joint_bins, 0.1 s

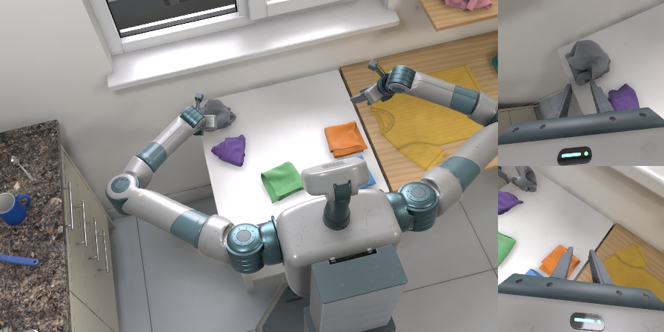R joints 77 64 -67 124 -106 71 30, 612 -274 970, 50 29 -82, 50 -87 0, 40. L joints 79 51 -86 103 -117 63 40, 725 278 853, 49 -13 -86, -27 -96 0, 46. Torso joints 634. Base. Camera -530 254 2536, 52 -5 -85, -22 -97 -8

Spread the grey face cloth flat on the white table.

128 128 128 128 128 128 128 79 128 127 128 121 138 126 108 91 128 128 128 128
